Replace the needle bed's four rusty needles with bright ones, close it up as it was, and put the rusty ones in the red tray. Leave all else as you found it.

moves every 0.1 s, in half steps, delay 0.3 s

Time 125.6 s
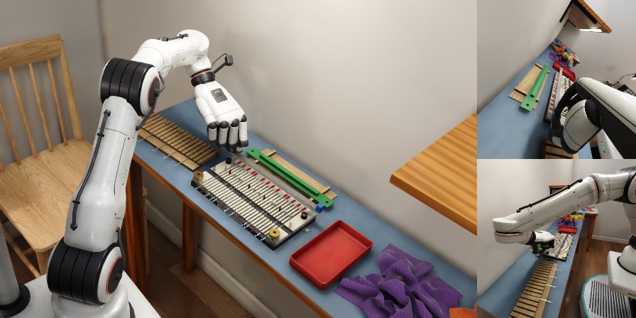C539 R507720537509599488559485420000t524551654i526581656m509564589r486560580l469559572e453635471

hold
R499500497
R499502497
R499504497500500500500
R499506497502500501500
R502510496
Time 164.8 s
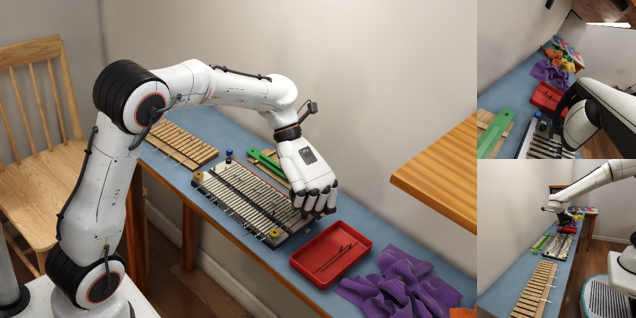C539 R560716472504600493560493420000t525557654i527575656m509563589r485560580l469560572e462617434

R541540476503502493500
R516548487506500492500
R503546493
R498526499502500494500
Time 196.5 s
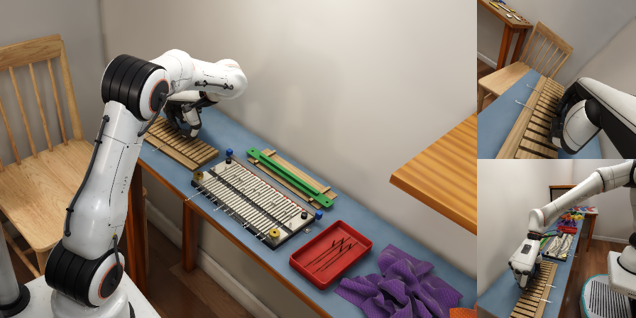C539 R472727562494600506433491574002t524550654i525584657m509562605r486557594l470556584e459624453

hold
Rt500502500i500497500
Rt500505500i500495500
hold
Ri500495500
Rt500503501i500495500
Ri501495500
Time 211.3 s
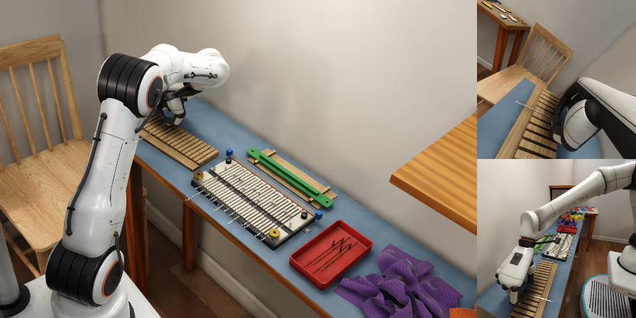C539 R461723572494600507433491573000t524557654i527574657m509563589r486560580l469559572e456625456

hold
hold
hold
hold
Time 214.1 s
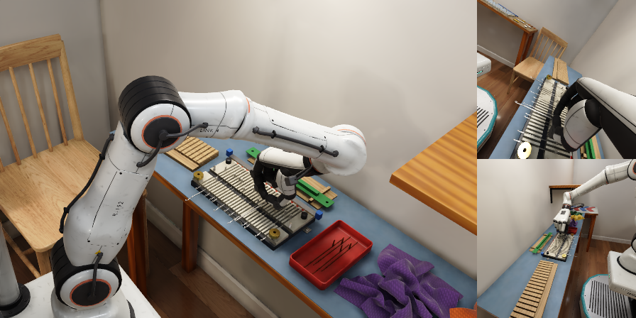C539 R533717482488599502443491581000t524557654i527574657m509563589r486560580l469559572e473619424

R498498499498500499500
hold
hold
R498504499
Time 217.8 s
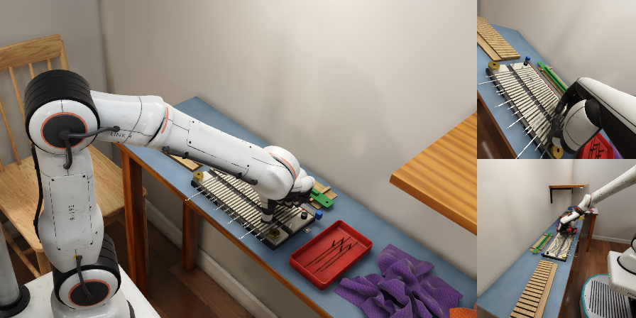C539 R534721479502600507550493586002t524549655i526584657m509561605r486557594l469556584e435611411

R499502502499528497500
R501498503499514497500
R500500500
hold
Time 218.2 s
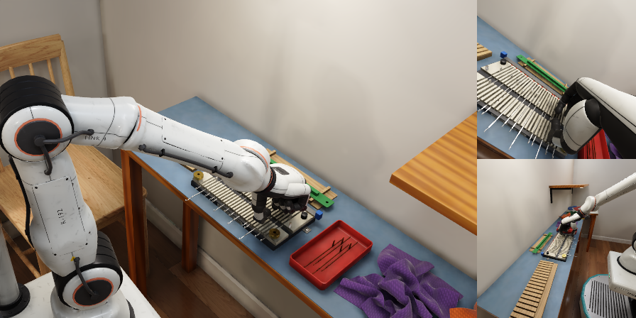C539 R534721479505600506573492568002t524549655i526584657m509561605r486557594l470556585e429612407

hold
hold
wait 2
R500500500
hold
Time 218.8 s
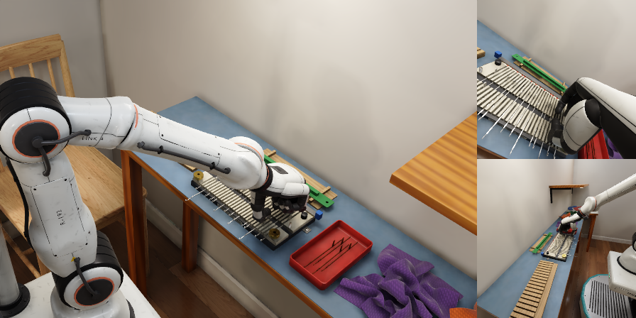C539 R534721479506600505574492567002t524549655i526584657m509561605r486557594l470556585e428612407

hold
R501508498
R501516498
R500520500
R502516501
R508510508
R514502513
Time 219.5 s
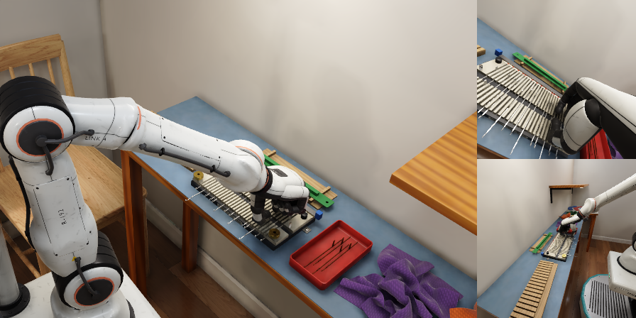C539 R535724479506600505574492567002t524549655i526584657m509561605r486557594l470556585e430612408

R508498508
R498498499
R495498496
hold
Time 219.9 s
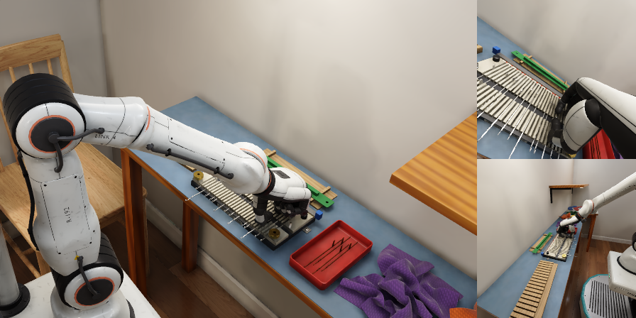C539 R537726481506600505574492567002t524549655i526584657m509561605r486557594l470556585e433612409

R504500502
R508500506
R510500511
R511498514
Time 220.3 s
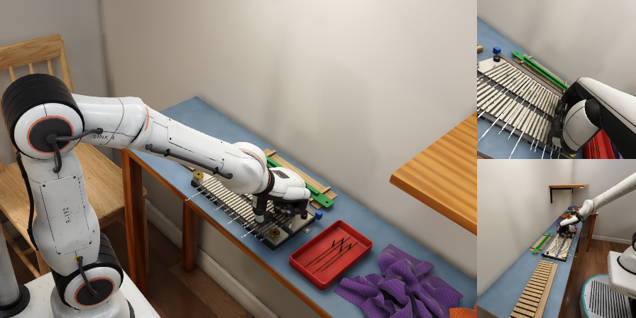C539 R536726480506600505574492567002t524549655i526584657m509561605r486557594l470556585e433612409

R514498513
R514498513
R512500512
R512498512
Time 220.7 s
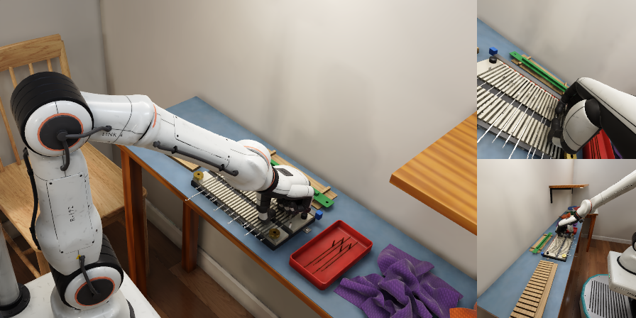C539 R539726483506600505574492567002t524549655i526584657m509561605r486557594l470556585e436611411

hold
hold
R497490497
R493482497
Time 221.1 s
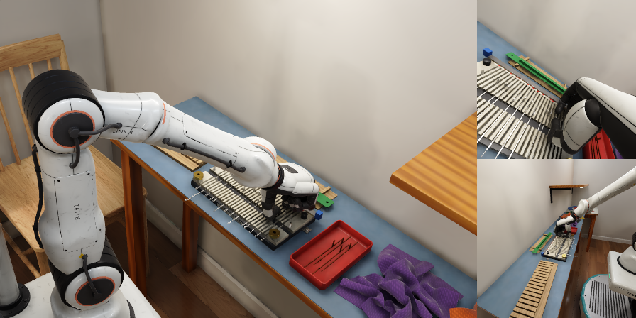C539 R542726486506600505574492567002t524549655i526584657m509561605r486557594l470556585e439611413

R473478508
R452480520
R442488527
R445498526
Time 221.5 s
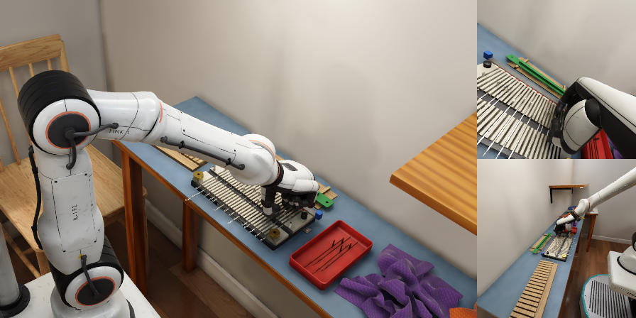C539 R539723486506600506574492567002t524549655i526584657m509561605r486557594l470556585e436611411

R466500518
R489500506
R499498502502500501500
hold
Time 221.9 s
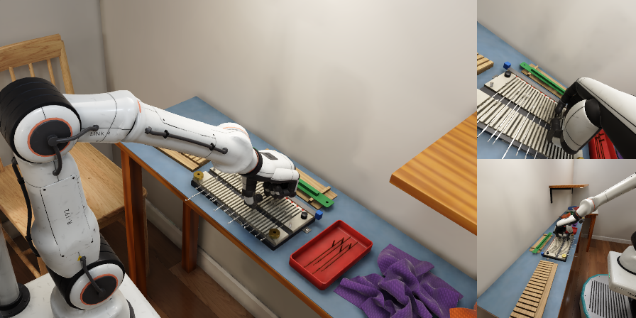C539 R528722491507600505574491567002t524549655i526584657m509561605r486557594l470556585e431612406

hold
R499506497
R497514497
R497520497
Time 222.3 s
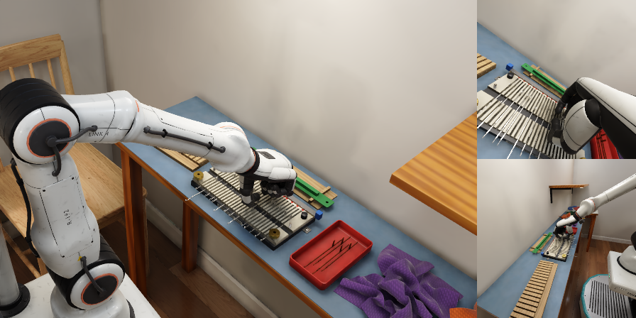C539 R528722492507600506574491567002t524549655i526584657m509561605r486557594l470556585e431612406

R499520497
R505512504
R509502508
R512498512
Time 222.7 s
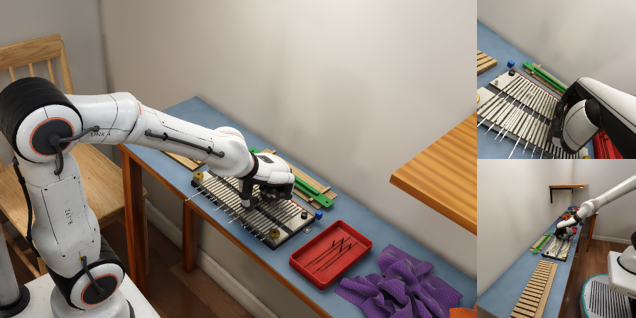C539 R528725491507600506574491567002t524549655i526584657m509561605r486557594l470556585e432612407

R512498512
R512500512
R512498512
hold
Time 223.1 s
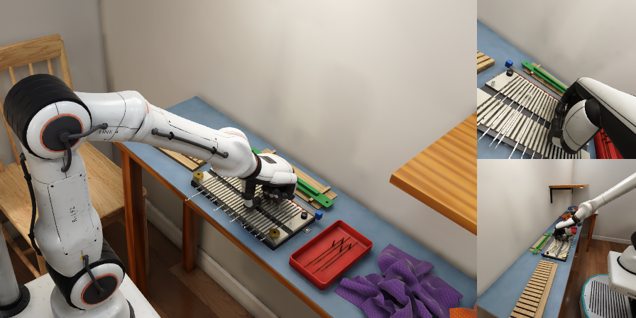C539 R530726494506600506574491567002t524549655i526584657m509561605r486557594l470556585e435611410

R502498501
R499490497
R493482497
R473478506
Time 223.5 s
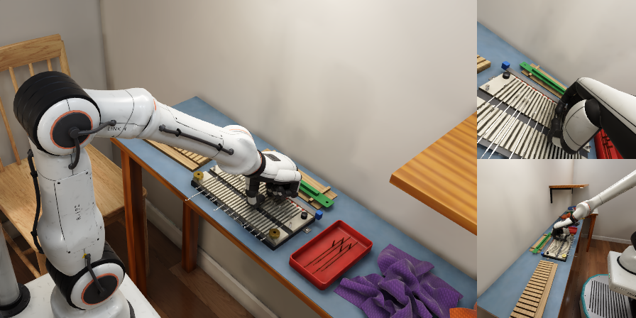C539 R532726495506600506574491567002t524549655i526584657m509561605r486557594l470556585e437611411

R453480519
R442488527
R444498528
R466500518
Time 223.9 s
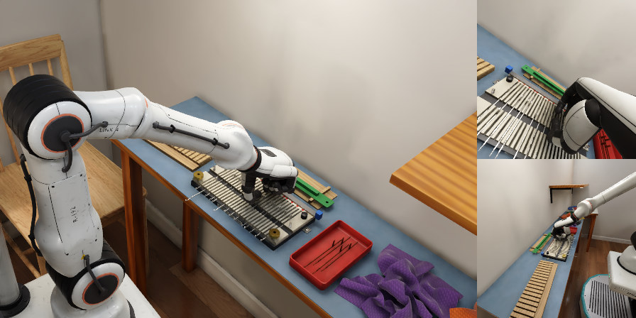C539 R527722497507600506574491567002t524549655i526584657m509561605r486557594l470556585e433612407

R489498506
hold
hold
R500508500
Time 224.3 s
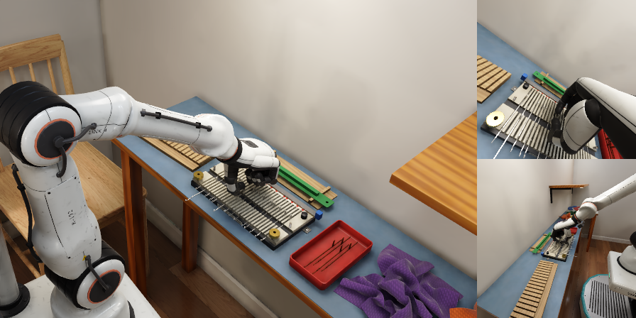C539 R519721501507600506574491567002t524549655i526584657m509561605r486557594l470556585e432612405

R500516500
R500520500
R500518500
R505512504
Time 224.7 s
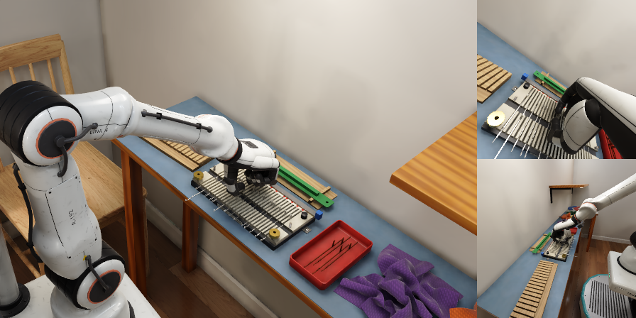C539 R519723502507600506574491567002t524549655i526584657m509561605r486557594l470556585e432612405

R509504508
R513498510
R511498509
R511498509
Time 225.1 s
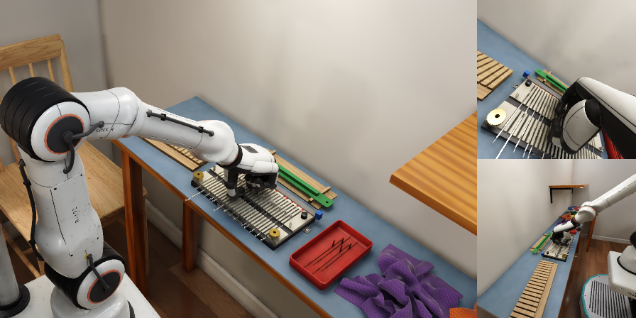C539 R520726503507600506574491567002t524549655i526584657m509561605r486557594l470556585e435612408

R511498509
hold
hold
R497490497
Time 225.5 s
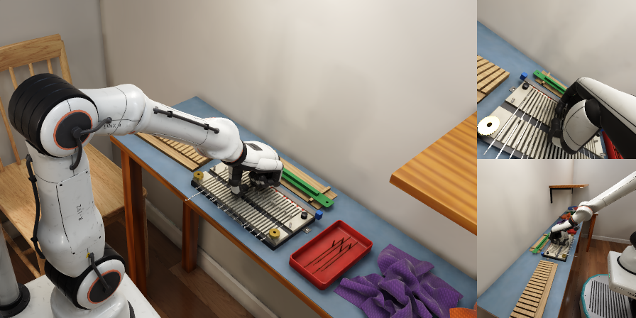C539 R522726505506600506574491567002t524549655i526584657m509561605r486557594l470556585e437611411

R493482495
R477476499
R456478505
R433488512
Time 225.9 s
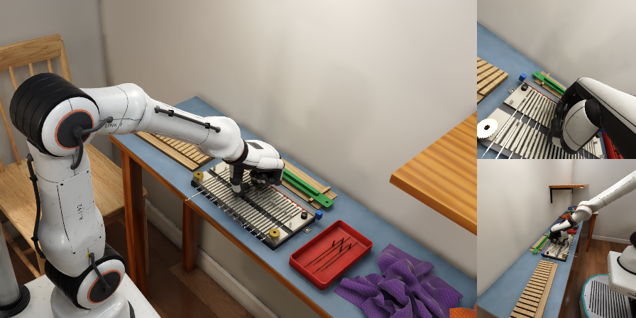C539 R522724505507600506574491567002t524549655i526584657m509561605r486557594l470556585e436611409

R421498516
R427502516
R442502512
R468502508
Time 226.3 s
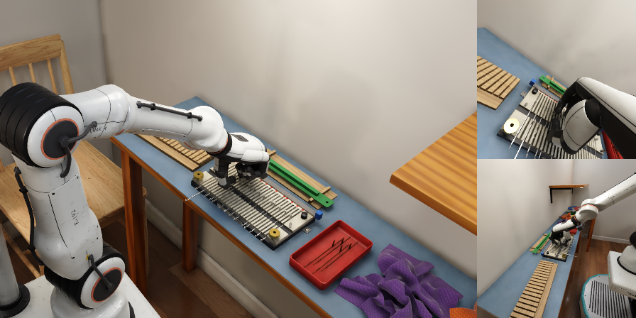C539 R509721507507600506574490567002t524549655i526584657m509561605r486557594l470556585e432612402

hold
hold
hold
R499508497
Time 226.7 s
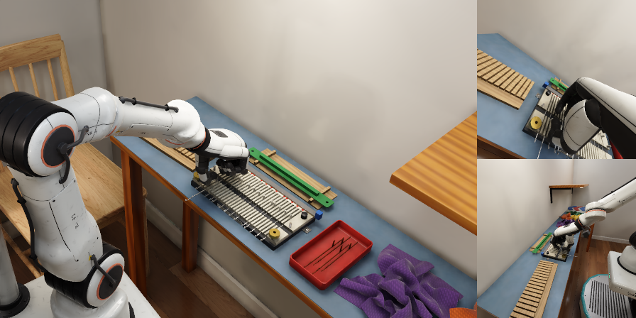C539 R501722509507600506574491567002t524549655i526584657m509561605r486557594l470556585e432613399

R497514497
R497520497
R500518500
R505510504
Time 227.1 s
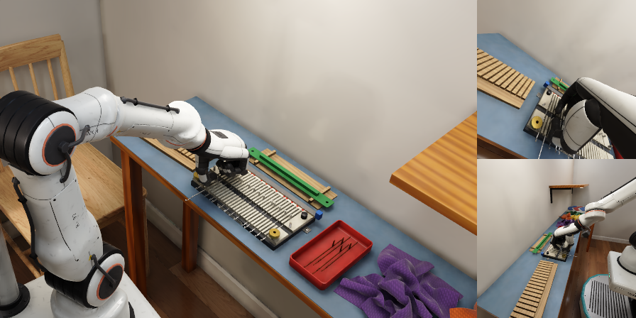C539 R501723509507600506574491567002t524549655i526584657m509561605r486557594l470556585e432613400

R509502508
R513500510
R516500513
R516498513
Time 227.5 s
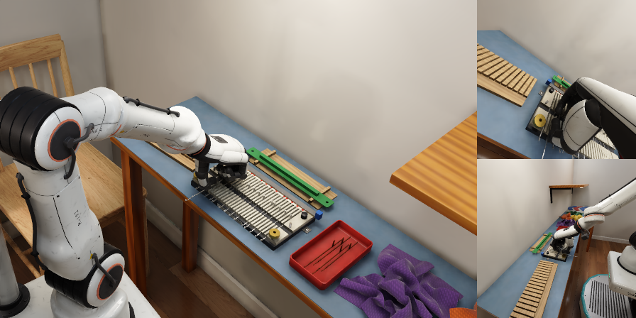C539 R501726510506600506574491567002t524549655i526584657m509561605r486557594l470556585e433612402

R512498512
hold
R500498496
hold
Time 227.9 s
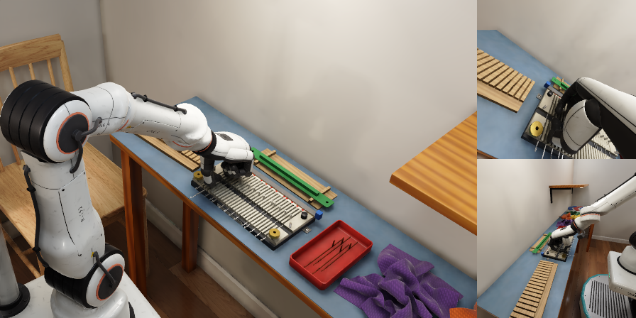C539 R505726513506600506574492567002t524549655i526584657m509561605r486557594l470556585e436612407

hold
R504500502
R507500505
R511500509
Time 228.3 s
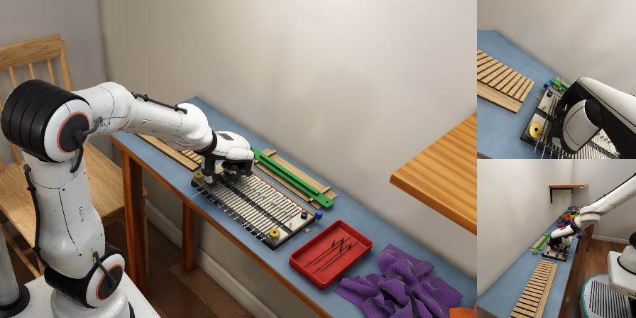C539 R505726513506600506574491567002t524549655i526584657m509561605r486557594l470556585e435612406

R512500512
R514498513
R514498513
R514500513
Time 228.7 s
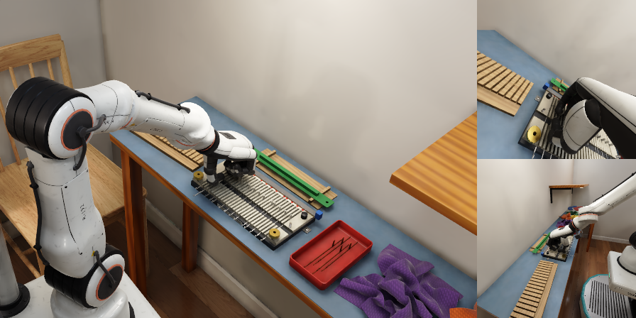C539 R507726515506600506574491567002t524549655i526584657m509561605r486557594l470556585e437611409

R512498512
R508498506
hold
R499490497t501500500
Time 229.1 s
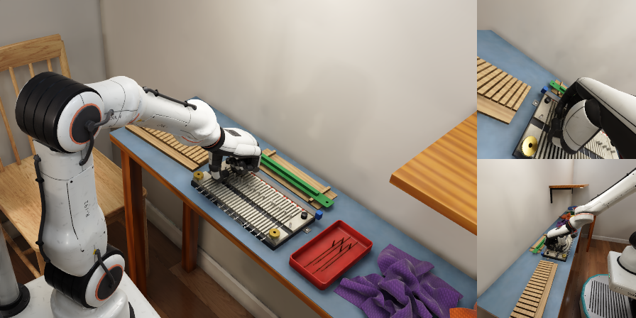C539 R510726518506600506574491567002t524549655i526584657m509561605r486557594l470556585e439611413

R496482494
R496476494
R497478497
R498486499
